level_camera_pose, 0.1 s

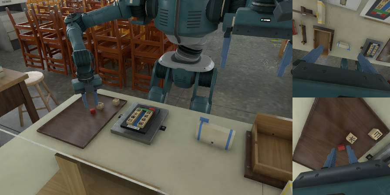R -249 484 707, 0 100 0, 90 0 44, 33. L 240 191 424, 0 100 0, -91 0 42, 110. Base. Camera 538, -1 54 84, 100 2 0
R438621427500600500590500544033 L560548356500600500409500542110 B500500500

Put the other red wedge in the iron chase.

R438621427500600501590500544033
